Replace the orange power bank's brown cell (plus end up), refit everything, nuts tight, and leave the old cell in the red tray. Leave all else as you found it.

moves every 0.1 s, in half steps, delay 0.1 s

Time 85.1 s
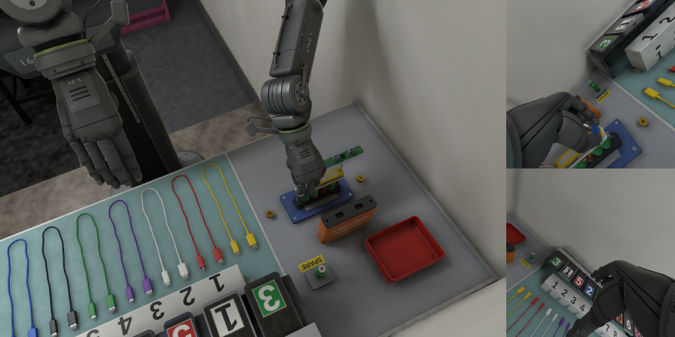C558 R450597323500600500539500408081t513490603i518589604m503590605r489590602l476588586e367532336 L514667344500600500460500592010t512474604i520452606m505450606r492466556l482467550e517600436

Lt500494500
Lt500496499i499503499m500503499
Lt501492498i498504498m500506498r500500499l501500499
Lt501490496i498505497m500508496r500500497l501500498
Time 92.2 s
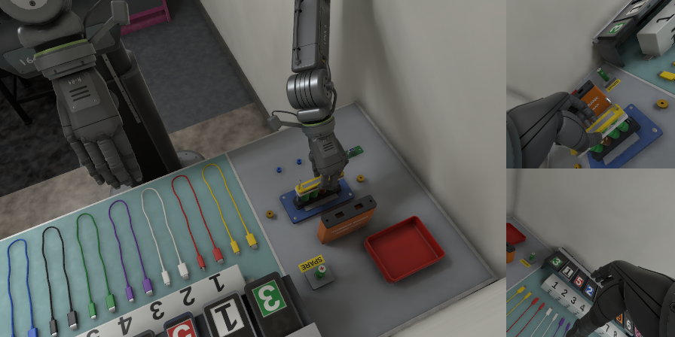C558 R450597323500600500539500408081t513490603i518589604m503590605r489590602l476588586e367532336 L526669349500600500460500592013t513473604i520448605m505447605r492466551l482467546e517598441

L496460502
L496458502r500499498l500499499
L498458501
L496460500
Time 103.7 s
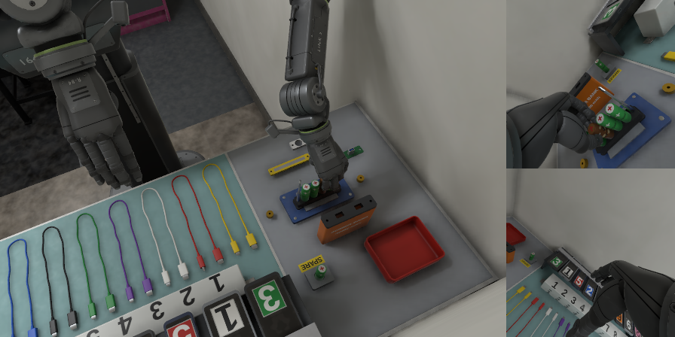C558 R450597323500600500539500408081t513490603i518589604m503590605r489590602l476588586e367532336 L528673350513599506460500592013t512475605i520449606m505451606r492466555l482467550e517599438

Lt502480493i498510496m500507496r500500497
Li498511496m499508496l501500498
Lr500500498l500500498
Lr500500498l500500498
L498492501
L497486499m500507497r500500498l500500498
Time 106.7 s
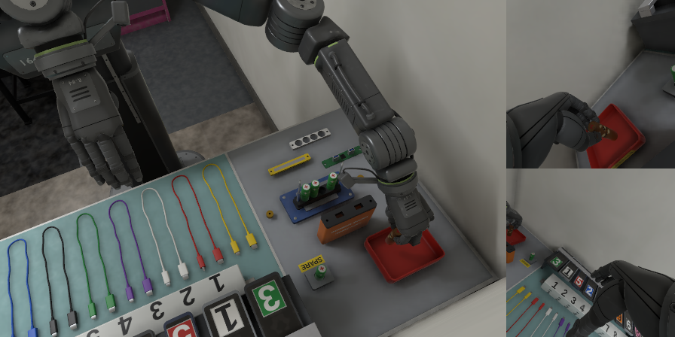C558 R450597323500600500539500408081t513490603i518589604m503590605r489590602l476588586e367532336 L559666317513599507460499592009t512472604i521449606m505452605r491464547l482465543e511607401

hold
hold
L496516502
L496532502
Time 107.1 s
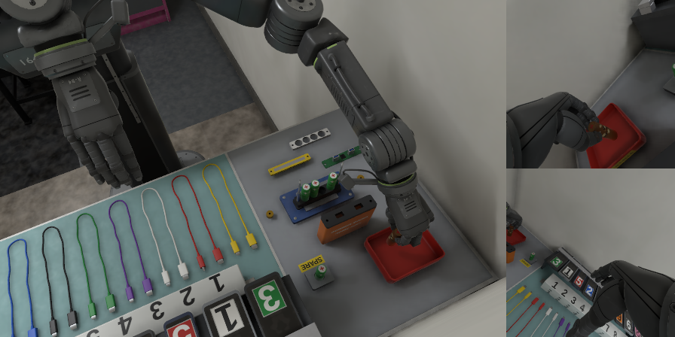C558 R450597323500600500539500408081t513490603i518589604m503590605r489590602l476588586e367532336 L559666317513599506460499592010t513473604i520449606m505452605r491464547l482465543e511607401

L496542502
L496542502
L496534500
L496524502
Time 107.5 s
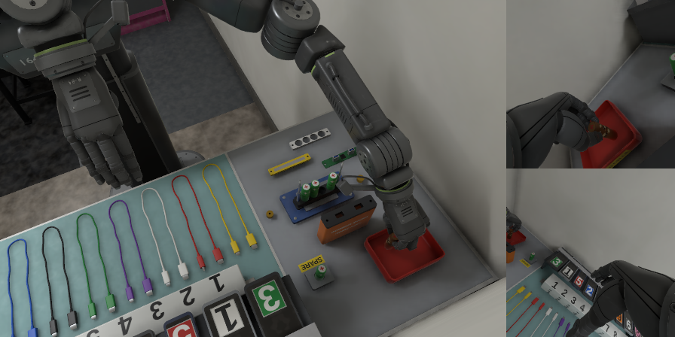C558 R450597323500600500539500408081t513490603i518589604m503590605r489590602l476588586e367532336 L559672316513599506460499592010t514473604i520449606m505452605r491464547l482465543e509610399

Lt501482493m500504498
Lt501486496i498511497m500503499
Lt500495499i499504499m500501500
Lt501501500i500499500m500499500
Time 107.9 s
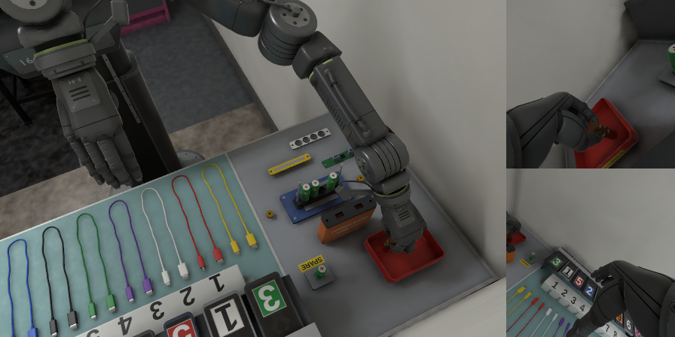C558 R450597323500600500539500408081t513490603i518589604m503590605r489590602l476588586e367532336 L559675316513599506460500592010t513473604i520449606m505452605r491464547l482465543e508611397

L496498502t501501500i500499500
Lt501502500i500498500m500498500
Lt500502500i500498500m500497500
Lt500505500i499494499m500493500r500501501l500500501
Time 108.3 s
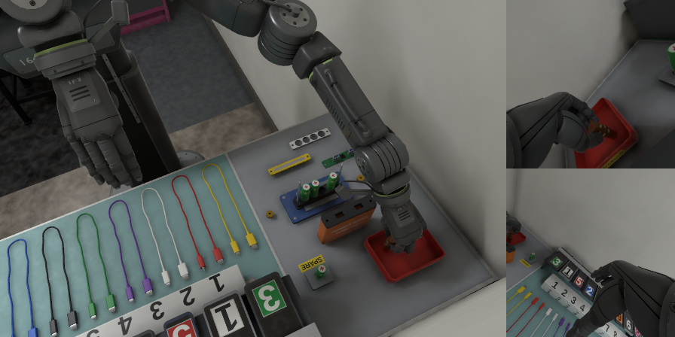C558 R450597323500600500539500408081t513490603i518589604m503590605r489590602l476588586e367532336 L559676316513599506460499592014t513475605i520447606m505451605r491464547l482465543e508612397

Lt500507500i499493499m500491500l500501503
Lt499505499i500495499r500502505
Lt499502500r500501504l501502504
Ll500500503
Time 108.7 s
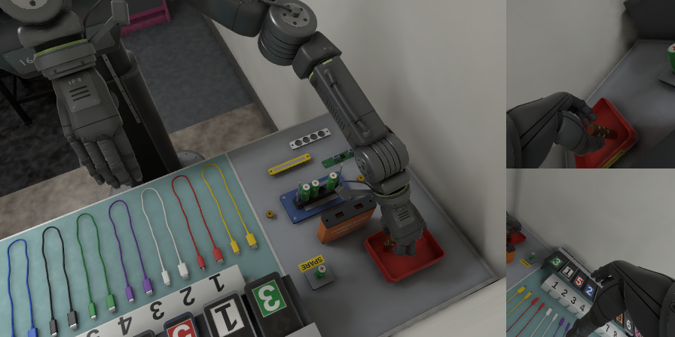C558 R450597323500600500539500408081t513490603i518589604m503590605r489590602l476588586e367532336 L559676316513599506460499592027t513481605i520440605m505442605r491465549l481466545e508612397

Lm501499500r500500502
Lr500500502l500500501
L496484502l501500501
L496464502r500500502
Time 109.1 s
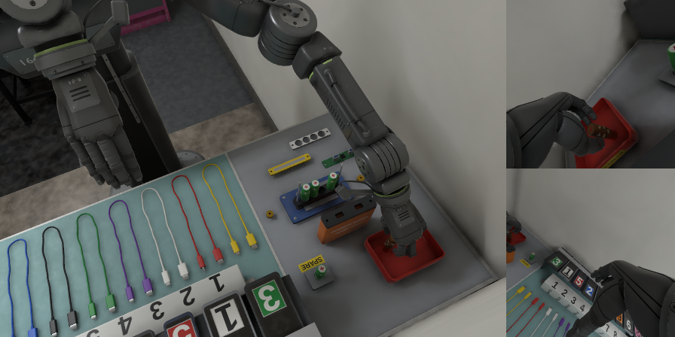C558 R450597323500600500539500408081t513490603i518589604m503590605r489590602l476588586e367532336 L559675316513599506460499592028t512481605i520440605m505440605r491466553l481466548e508612397

L494434501l501500501
L486404498r500500502
L461410490499500503500
L428446478496500506500l500501501e513476516
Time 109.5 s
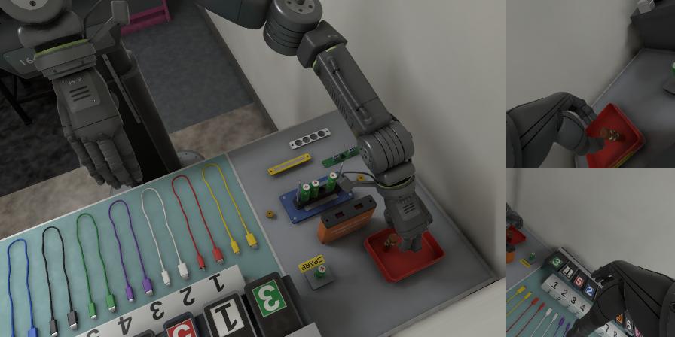C558 R450597323500600500539500408081t513490603i518589604m503590605r489590602l476588586e367532336 L558665316514599506460500592028t512481605i520440605m506440605r491466555l482467549e511608400

L397490465495500512500
L381518460494500514500
L374532456494500514500
L375536458494500514500
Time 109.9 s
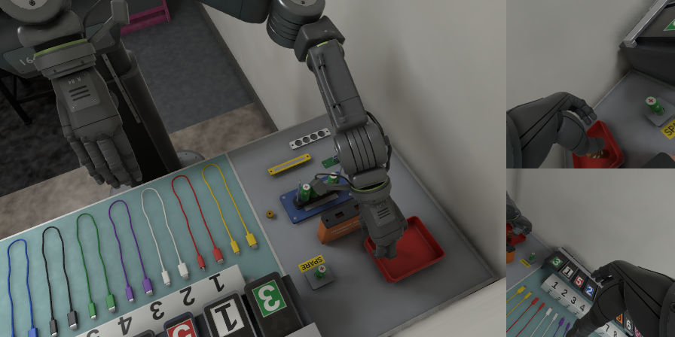C558 R450597323500600500539500408081t513490603i518589604m503590605r489590602l476588586e367532336 L542663310508600504460500592028t512481605i520440605m506440605r492466555l482468550e512606402

L390534464495500512500
L409528472496500509500
L438516480496500506500
L463508490
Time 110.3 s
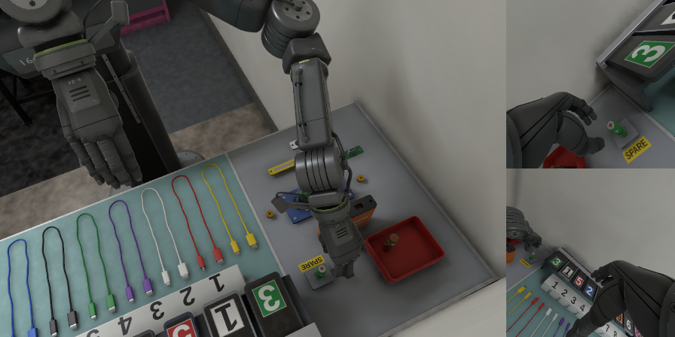C558 R450597323500600500539500408081t513490603i518589604m503590605r489590602l476588586e367532336 L525668304502600501460500592028t512481605i520440605m506440605r492466555l482468550e510610400

hold
hold
hold
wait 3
L496506497505500488500
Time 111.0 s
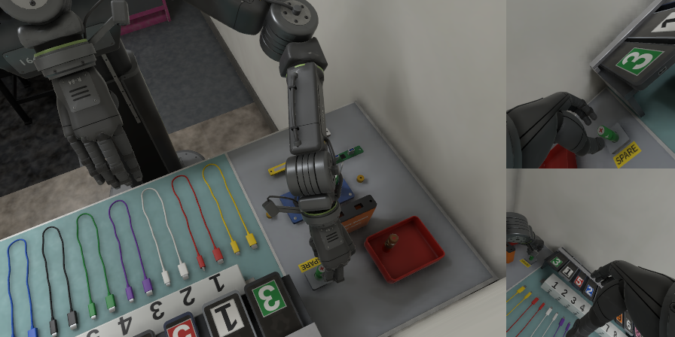C558 R450597323500600500539500408081t513490603i518589604m503590605r489590602l476588586e367532336 L522669303500600500460500592028t512481605i520440605m506440605r492466555l482468550e509611399

L495516496510500479500
L495524494511500477500
L495530496509500482500t500496499i500502500m500502500e486506476
L496530497t500494499i500505500m500504500
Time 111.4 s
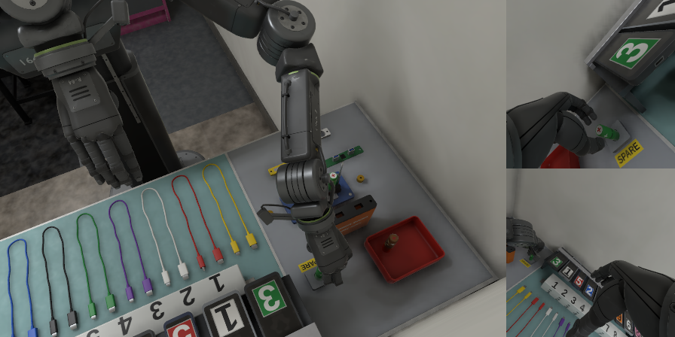C558 R450597323500600500539500408081t513490603i518589604m503590605r489590602l476588586e367532336 L523672303510599505460500592028t512481605i520440605m506440605r492466555l482468550e507612396

L498526501502500495500t500494500
L496518502i500505500m500504500
Lt500497500i500505500m500504500
L496502502t500496500i500505500m500504500
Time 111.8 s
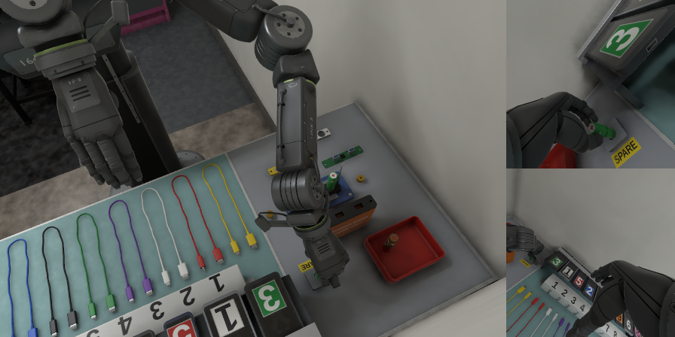C558 R450597323500600500539500408081t513490603i518589604m503590605r489590602l476588586e367532336 L523676302513599506460500592018t513475605i520445605m506445605r492466555l482468550e506613394

Lt500495500i500505500m500504500
Lt500501500i499500500m500504500
Lm500505500
Lt501494498i499504499m500501499
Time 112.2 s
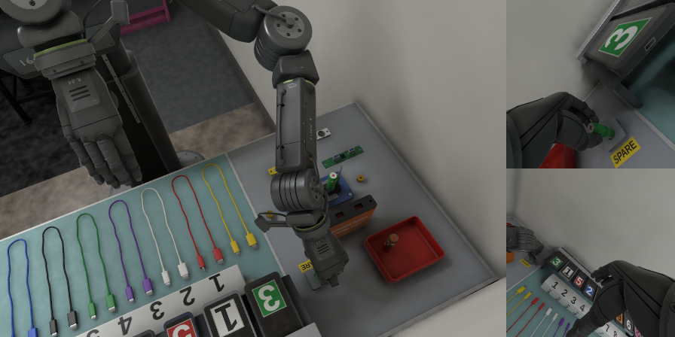C558 R450597323500600500539500408081t513490603i518589604m503590605r489590602l476588586e367532336 L522677302513599506460500592014t512475605i520448606m506449605r492466555l482468550e506614394

Lt501487496i499507498m499502498r500500498l501500498
Lt501488497i500505499m499500499
Li499506498m500502499r500500497
L496488502t502490497m500503499l501500498
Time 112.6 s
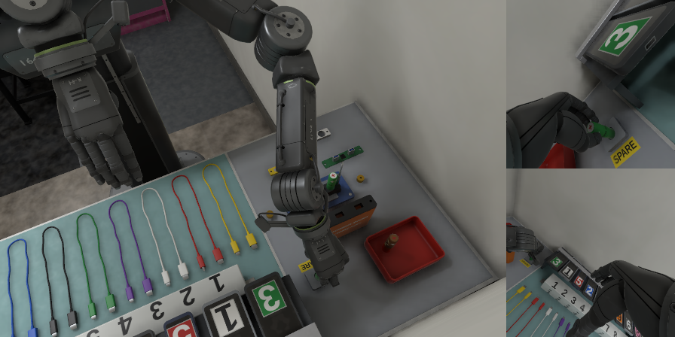C558 R450597323500600500539500408081t513490603i518589604m503590605r489590602l476588586e367532336 L522677302513599506460500592012t512473604i520448606m505449605r492466554l483467549e506614394

L498470501i499507498r500500498
L498450501m500504499r500500498l500500498
L497436504t501489497r500500498l500500498
L497428513i498508497r500500498
